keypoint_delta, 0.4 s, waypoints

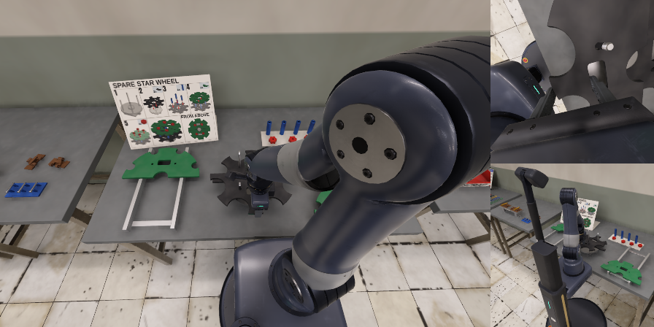R 40 607 271, 0 100 0, -3 0 100, 69. Base. Head -3 54. Camera 734, 0 81 58, 100 0 0

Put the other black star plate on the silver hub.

R501555499498501510499500491 B500500500
